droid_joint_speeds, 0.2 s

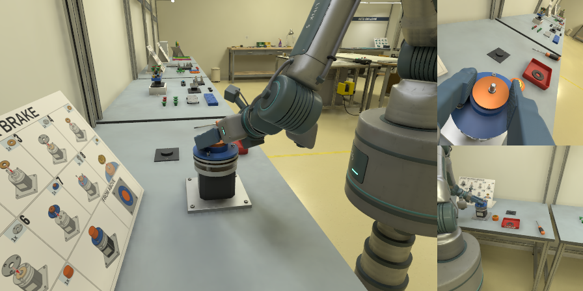R joints -46 45 105 -69 68 -36, 541 217 147, 54 -68 -50, -76 -65 6, 54. Torso joints 244. Base. Camera 437 813 376, 18 -91 -38, -98 -19 0

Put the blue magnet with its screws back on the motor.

[0.00, 0.02, -0.01, -0.01, 0.02, 0.00, 0.16, 0.000, 0.000, 0.000, 0.00]
